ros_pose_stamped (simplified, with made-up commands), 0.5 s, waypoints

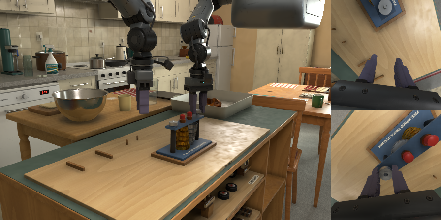R 283 -84 151, 0 0 -100, 51 86 0, 29. L 341 169 198, 0 0 -100, -75 66 0, 40. Base. Camera -235 882 425, 55 -80 -25, -82 -57 1
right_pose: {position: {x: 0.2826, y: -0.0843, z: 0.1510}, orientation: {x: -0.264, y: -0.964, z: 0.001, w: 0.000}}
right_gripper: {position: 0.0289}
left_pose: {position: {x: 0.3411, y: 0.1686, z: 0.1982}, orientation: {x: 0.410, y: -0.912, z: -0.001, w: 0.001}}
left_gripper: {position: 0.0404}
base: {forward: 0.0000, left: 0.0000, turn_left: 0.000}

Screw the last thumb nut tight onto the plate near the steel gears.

right_pose: {position: {x: 0.2826, y: -0.0848, z: 0.1446}, orientation: {x: -0.321, y: -0.947, z: 0.001, w: 0.000}}
right_gripper: {position: 0.0161}
left_pose: {position: {x: 0.3411, y: 0.1687, z: 0.1983}, orientation: {x: 0.410, y: -0.912, z: -0.001, w: 0.001}}
base: {forward: 0.0001, left: 0.0001, turn_left: 0.000}
